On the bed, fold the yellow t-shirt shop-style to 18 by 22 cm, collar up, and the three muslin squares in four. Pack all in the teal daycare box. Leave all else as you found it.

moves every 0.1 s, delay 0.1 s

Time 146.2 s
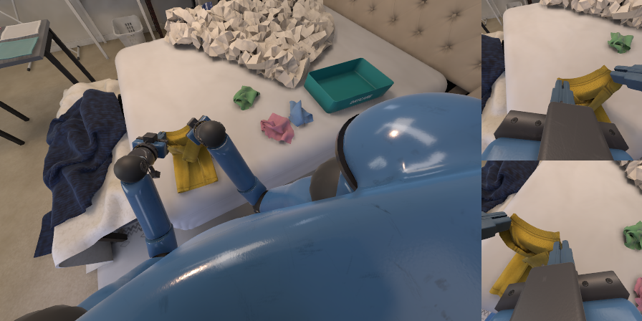C561 R453628356454563562563473573004e522650285 L424627346495551586599517496002e441652239

R506510483 L506510483
R505511484499500500500 L505512483499500500500
R505511484 L505512483499500499500
R505512484499500500500 L505513484498500499500
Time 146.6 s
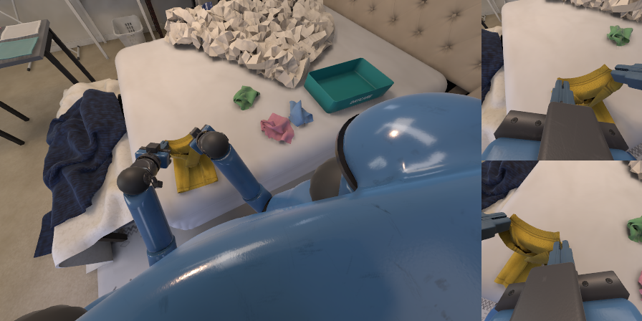C561 R455632348454564562563474573004e527652280 L426632339495552585599516495002e443653230

R505513485 L505514484
R505515485 L505515485499500500500
R505516485499500499500 L505516485499500500500
R505516486 L505516485
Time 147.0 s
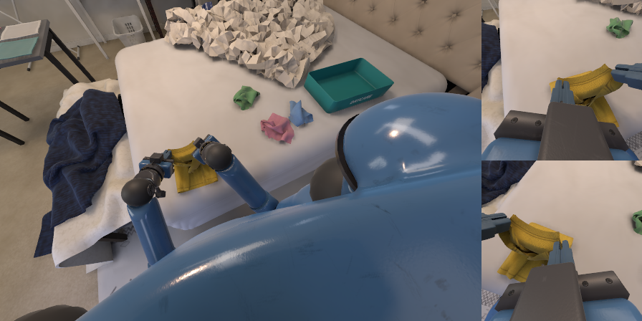C561 R458638341455565561563475574004e534653274 L429637332496554584599516495002e445654220

R505516486 L504516485499500499500
R505516486 L504517485498500499500
R505516486499500500500 L505517486
R504517486 L505517486499500500500
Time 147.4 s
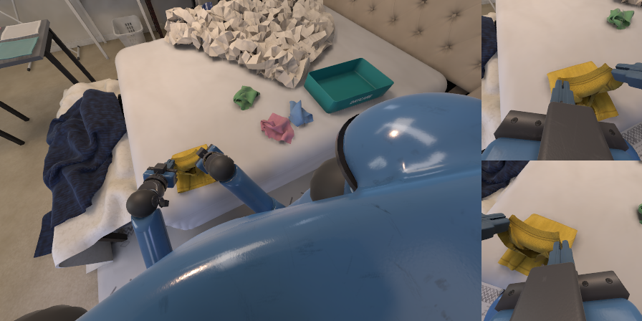C561 R460644335455566561563475574004e542654269 L431644325496556583599515495002e448653210

R504517487 L504517486498500500500
R504517487 L504517486
R504517487499499499500 L504517487499500500500
R504518488 L503518487499500499500
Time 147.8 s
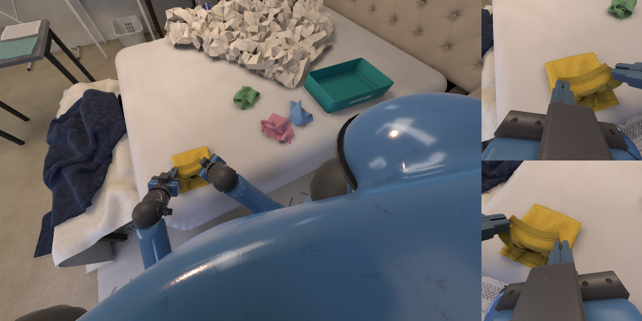C561 R461651329455566560562475574004e550653265 L433651319496557582599514495002e450651200

R504518490499500500500 L503519488498500499500
R503519491 L503520490
R503520492 L503520492
R502519493 L502519493499500500500
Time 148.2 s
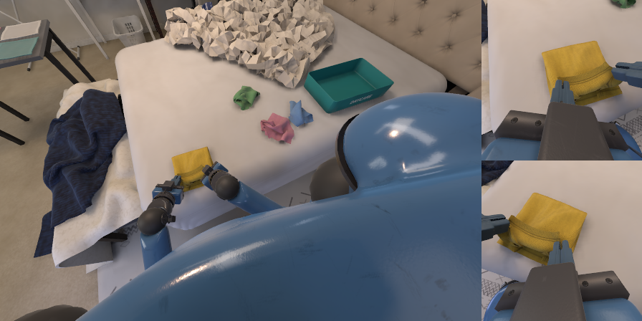C561 R463659325455567559562476575004e557652263 L434659314497559581599513494002e451649193

R502517494499500500500 L502517494
R501513496 L501512496
R501509498 L500509497
L500505499
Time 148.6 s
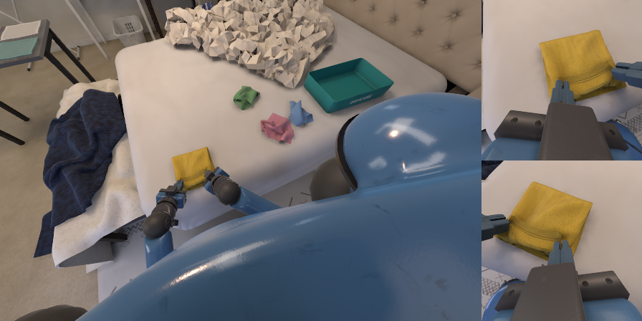C561 R463665323455567558562477575005e561651262 L434665312497560580599513494002e452647188

R500502500
hold
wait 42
R499498502 L499498501
R499494504501500500500 L499494503
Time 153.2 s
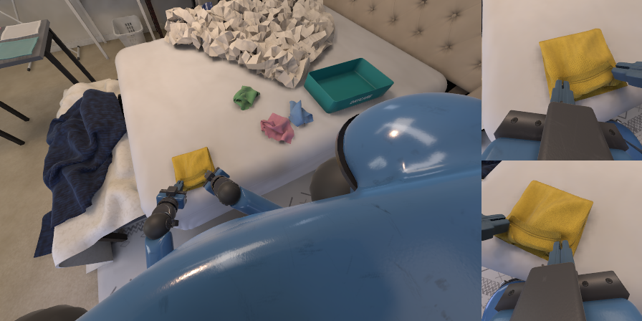C561 R464666323455567558562477575005e562651262 L435666312497560580599513494002e452647188

R498490506502500500500 L498489507501500500500
R497485509503500501500 L497485510502500501500
R496482512504500501500 L496482512502500501500
R496481513504500501500 L495480513502500501500
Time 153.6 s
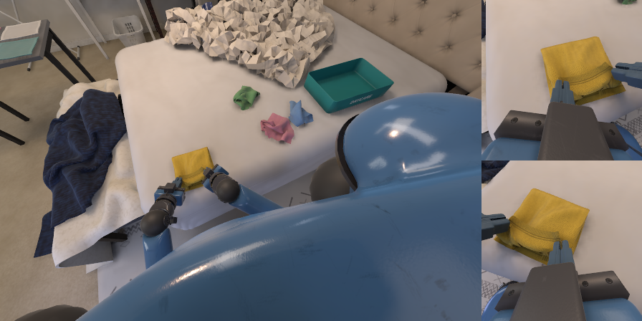C561 R463661325454566560562475574004e559652262 L434661315496558581599514494002e451649191

R495480514504500501500 L495480514502500501500
R496481514503500501500 L495482515502500501500
R495482515503500501500 L495482515502500500500
R495482516503501501500 L495482516502500500500
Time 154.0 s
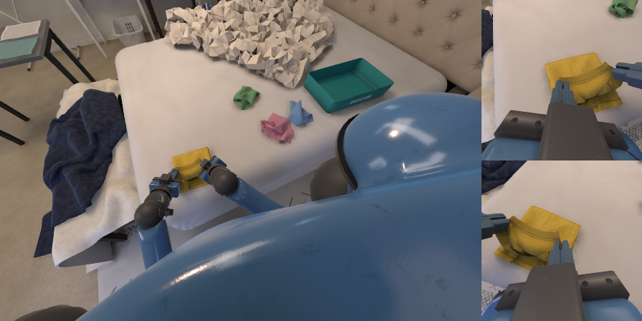C561 R461652331453562563562472573004e553653264 L432652321496556583599515495002e450651200

R495482516503501501500 L495481517503500501500
R494481517502500501500 L495481517
R494481518502500501500 L494482517502500501500
R494482518502500500500 L494482518502500501500
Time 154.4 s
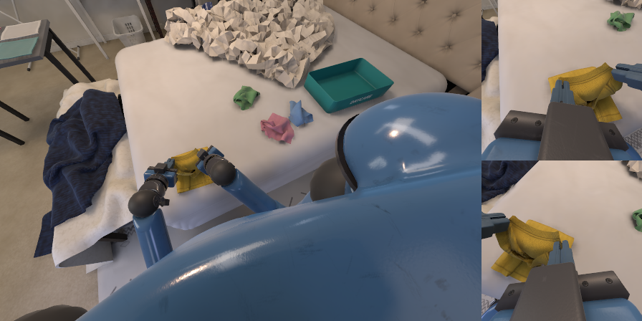C561 R458643339453558566563470572004e545654267 L429643328495553585599516495002e448653211

R494483518502500500500 L494483519502500501500
R494485519502500501500 L494485520502500501500
R494488520502500501500 L493488520502500500500
R493490521502500500500 L493490520502500500500
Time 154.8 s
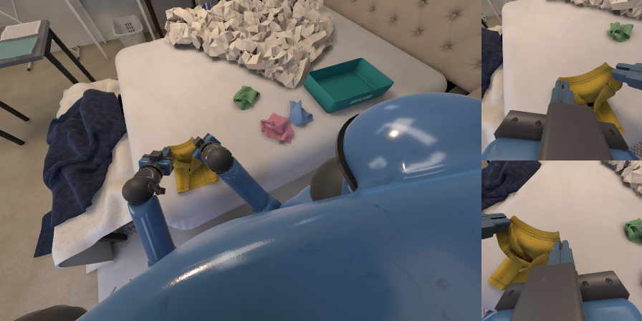C561 R456635347452556568563469571004e536653273 L427635337495550586598517496002e445654223

R492493523502500500500 L493493522502500501500
R492496525502500501500 L492496525502500501500
R491498528 L491497529
R491498530501500500500 L490498530501500500500
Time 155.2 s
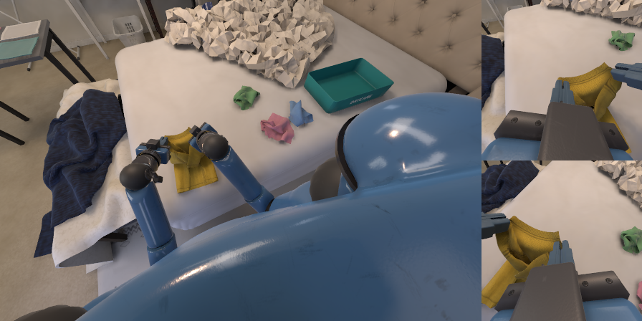C561 R452631357452554569564467570004e529652279 L424632347495548588598518496002e442653233

R491498529502500500500 L491499528502500501500
R492499524502500501500 L492500523
R496500514 L496500514501500500500
R499502503501500500500 L499501504502500500500
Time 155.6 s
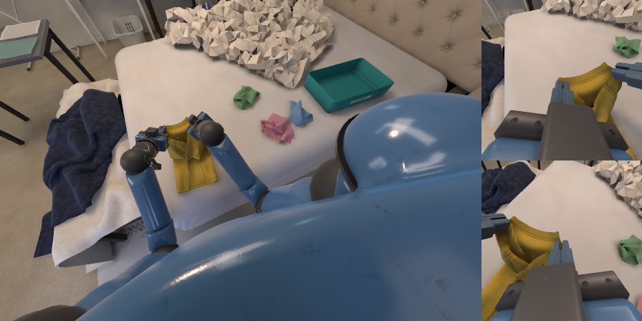C561 R449630369451552570564466569004e524650286 L420631359494546588598519496002e440651243

R502505493502500500500 L502505493
R505509485502500501500 L505509484501500501500
R507512478502500501500 L507512478502500501500
R508515474 L509515474
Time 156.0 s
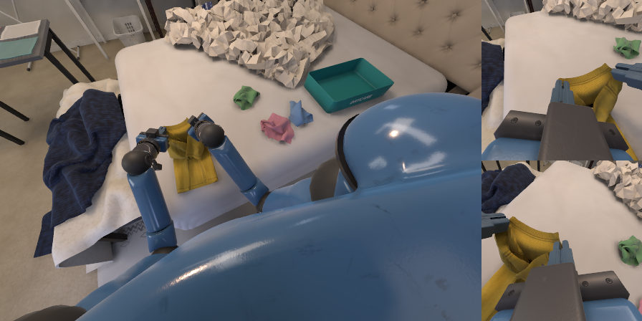C561 R449632368451551571564465569004e526651283 L420632357494545589598519497002e440652240

R509516473501500500500 L509516473501500500500
R509517473 L508517474501500500500
R508518476 L508518476
R507517479 L507517479
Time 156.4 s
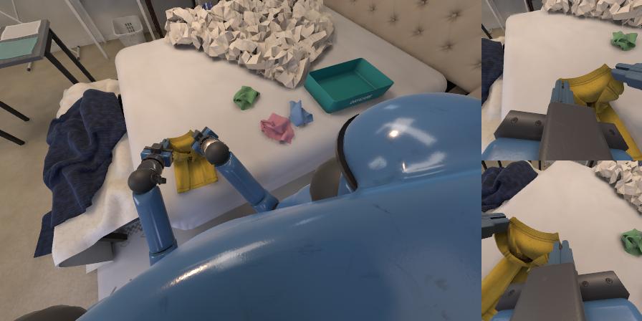C561 R453639356451549572564465568004e536653273 L424639346494543590598520497002e444654225

R507517481499500500500 L506517480499500500500
R506518481498500500500 L506517481498500500500
R506518482498500499500 L506518482497500499500
R505518482497500499500 L506519482497500499500
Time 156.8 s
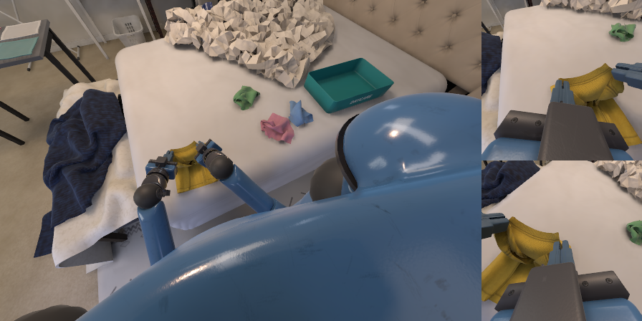C561 R456646347451550571564465569004e545654267 L427646336494544590598520497002e447653212

R505520483496500499500 L505520483497500499500
R506521484496500499500 L505520484496500499500
R505521485496500499500 L505521485496500499500
R505521486496500498500 L505521486496500499500
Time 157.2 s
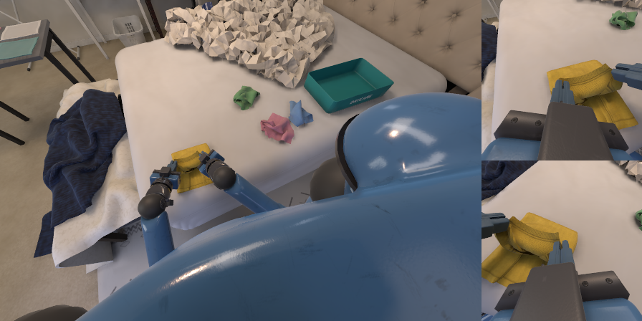C561 R458654339452554569564468570004e552653264 L429654329495549587598518496002e449652204

R504521488496500498500 L504521488495500499500
R503519490496500498500 L503519490495500498500
R502514493496500499500 L502515493
R501510496 L501510496498500499500
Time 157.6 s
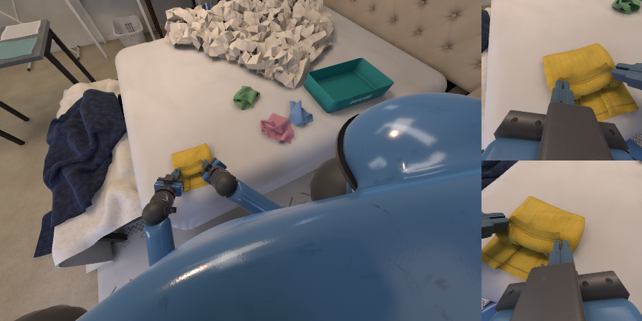C561 R460662334453560565563470572004e556652262 L431662323496554584599515495002e450651198

R501505498 L501505498
hold
hold
R500502500
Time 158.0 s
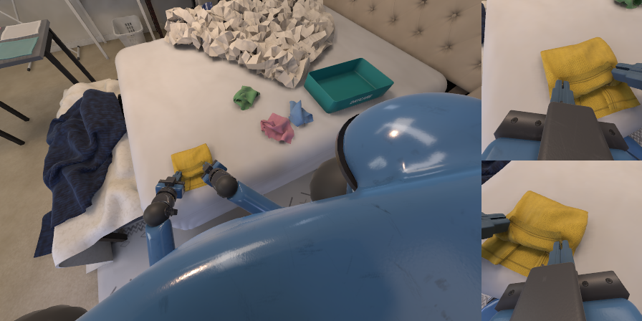C561 R460665333453561564563472573004e557652262 L431665322496556583599514495002e451650197

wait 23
R500501500500500500511 L500501500500500500513
hold
hold
hold
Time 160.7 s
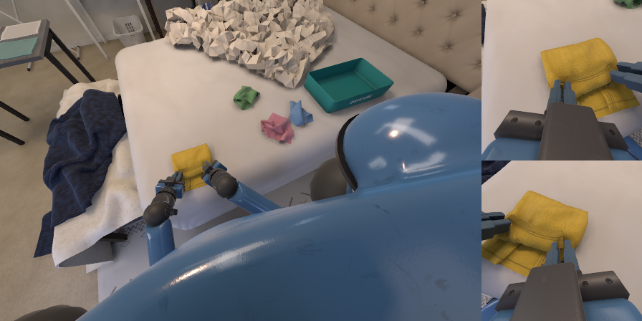C561 R460665333453561564563472573015e557652262 L431664322496556583599514495014e451650197

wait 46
R500501500500500500511 L500502500500500500511
R500499499 L500499498
R501496496499500500512 L501496495499500500512
R502492494497500499500 L502492495497500499500
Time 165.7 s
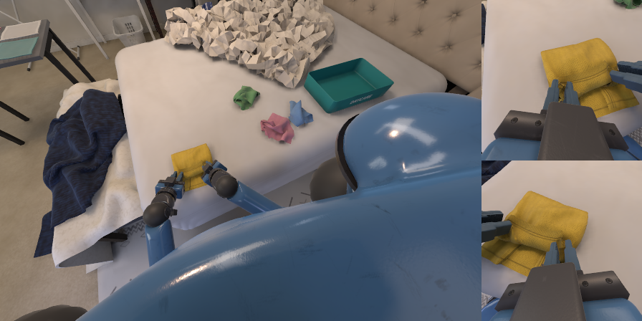C561 R460664332453561564563472573015e557652262 L431664322496556583599514495022e451650197

R502489494495501498513 L502489495495500498500
R501488496493500497500 L502488496493500498500
R500489498491499497500 L501489497492500498500
R501490500491498498500 L499491499491502498500
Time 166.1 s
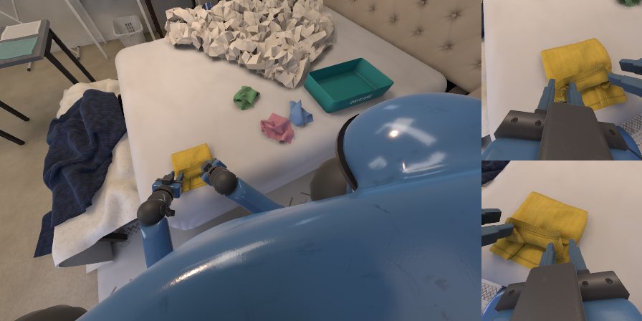C561 R461659330455568558562476575028e554653263 L432659320498563578599512494027e450651200

R502492501492497498500 L497492500491503498503
R503494503491495499500 L494493501491505497500
R505495505489493500503 L492495503490508497500
R506496507489492500500 L490496504490510498500
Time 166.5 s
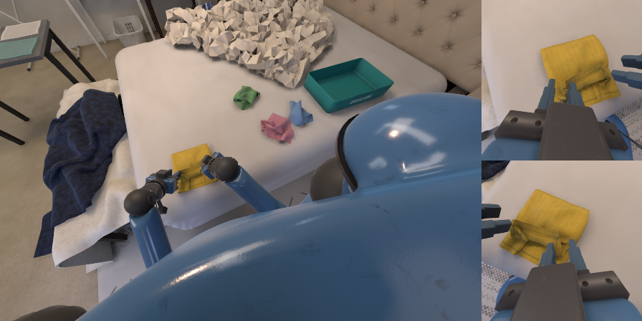C561 R463655331453577543556488582028e545654267 L430655320506574567599506484030e447654216

R506497508490492500500 L490497504491510498500
R505498506492493501500 L491498503493509498500
R504499504495495501500 L494499502495507499500
R503500502497497500500 L496500501
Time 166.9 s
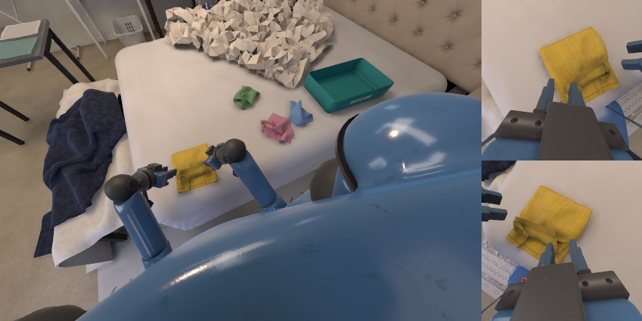C561 R465653334448581529547499588031e541654270 L426653321516580558596501472030e443654226

R501501501499499500500 L499501501499501500500
hold
L500501500
R500501500 L500501500500500500503
R499501500500499500500 L501501500500502500500
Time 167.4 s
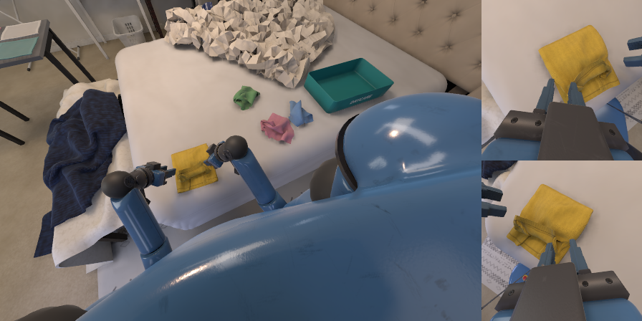C561 R465653334448581527546500589031e540654271 L426653322517581556595501470030e442653229

R498501500500497500503 L502501500500504500505
R496502500500493499500 L504501499500508499500
R494502500500489499507 L506502498500513499503
R492502500500488499500 L506502498500516500500
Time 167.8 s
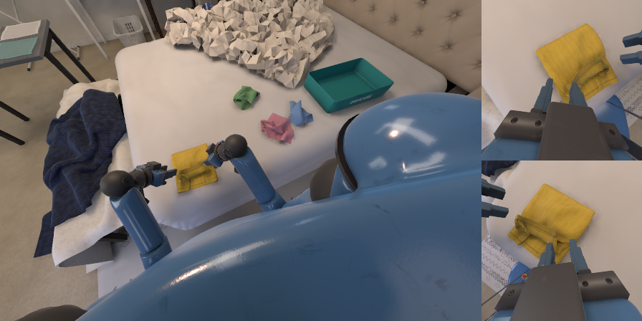C561 R464653334447581524541500591031e539654272 L427653321521581555593500463035e441653230

R491502500499487499503 L507501499500517500504
R492503499499487499500 L508501499500516500500
R493502500500489499504 L507502499500514500503
R493503499500491499500 L506501499500512500500
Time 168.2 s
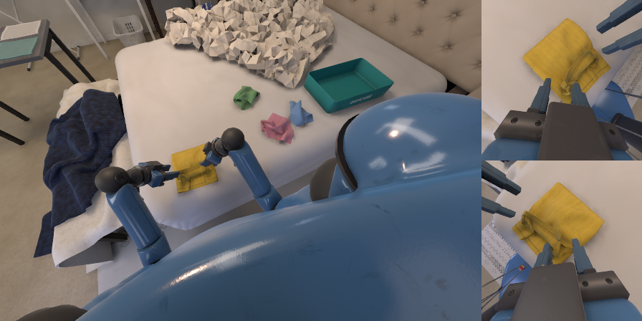C561 R460654334445582511520500598045e535653278 L430653321535581547580500440045e439652234

R493503499500493500500 L506501499500509499500
R494504499500496500500 L506503499500506499500
R495506499500498500500 L505503499
R496509499 L504507499
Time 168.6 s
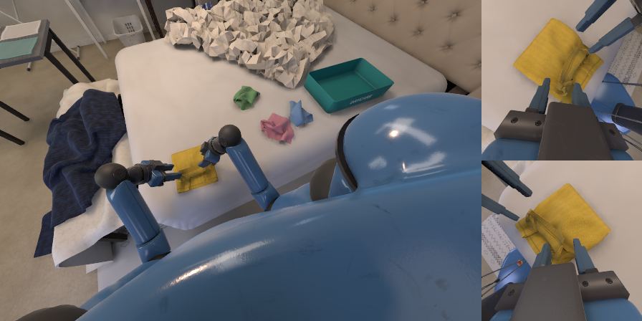C561 R457655334444583507512500599045e533653279 L433654320542581542572499430045e438652236

R496513499 L504511500500500500503
R496516498 L503515500
R497517498 L502516500
R498514499 L502514500
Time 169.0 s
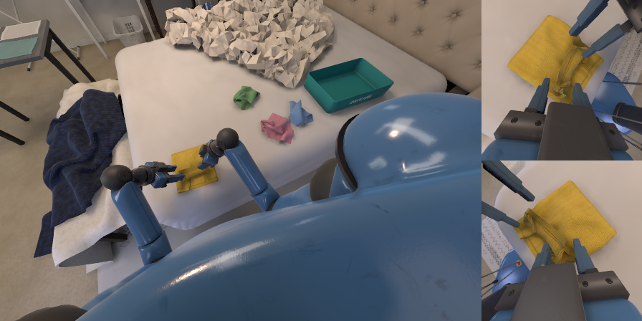C561 R456660333444583506511500599045e534653278 L434658320542581542572499430048e439653233

R499510500 L502510500
R500506500 L501506500
R500503500
hold
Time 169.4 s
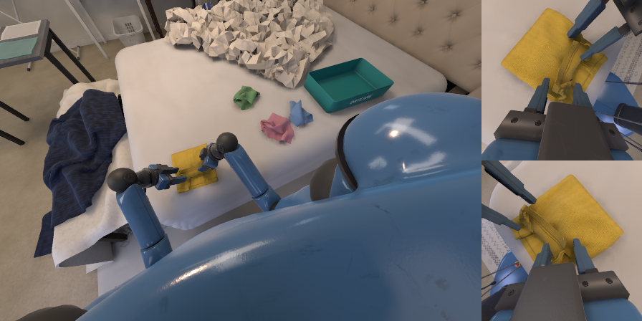C561 R455664333444583506511500599045e535653276 L435662320542581542572499430048e440653231

hold
R500501500500500500495 L500501500500500501492
R500501499
R500501499500500500488 L501501499500500500485
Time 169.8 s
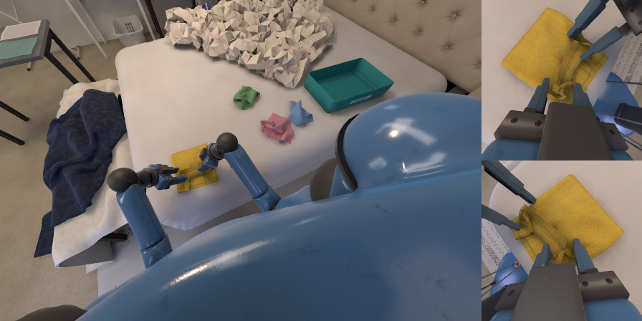C561 R455664333444583506511500599045e535653276 L435662320541581542572500430048e440653231

R500501499
R500501498500500500490 L501501499500500500494
R500501498500500500490
R500501499500500500495 L501501499500500500490
